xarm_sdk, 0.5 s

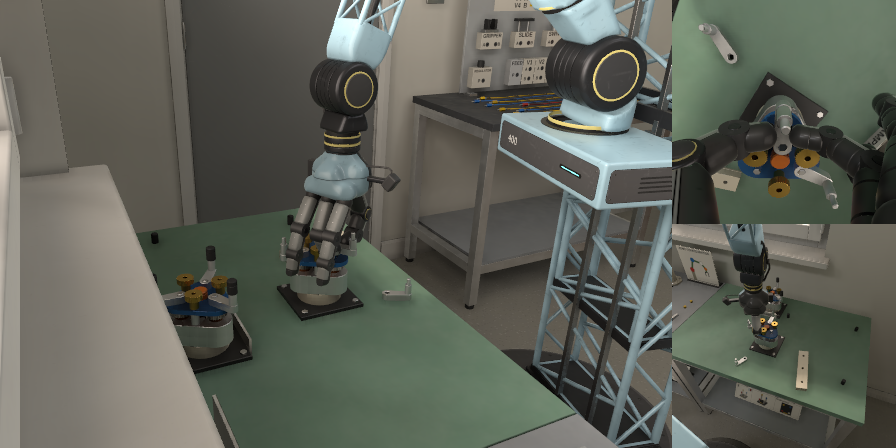R 569 111 110, 1 5 -100, 72 69 4, 10, tips 0 -19 157, 30 94 176, 0 15 159, -30 94 176. Base. Camera 792 1020 562, -21 -89 -40, -98 22 2
arm.set_servo_cartesian([569.0, 110.9, 110.3, 177.9, -1.7, 133.7])
arm.set_gripper_position(58)
arm.move_thumb(0.0, -18.9, 156.7)
arm.move_index(30.3, 94.3, 176.2)
arm.move_middle(0.0, 14.9, 159.2)
arm.move_ring(-30.3, 94.3, 175.9)
base.move(0.0, 0.0, 0.0)

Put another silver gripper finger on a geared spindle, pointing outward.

arm.set_servo_cartesian([569.1, 110.9, 97.1, 177.9, -2.8, 133.7])
arm.set_gripper_position(0)
arm.move_thumb(0.0, -8.5, 150.9)
arm.move_index(30.3, 94.3, 176.3)
arm.move_middle(0.0, -4.0, 148.8)
arm.move_ring(-30.3, 94.4, 175.8)
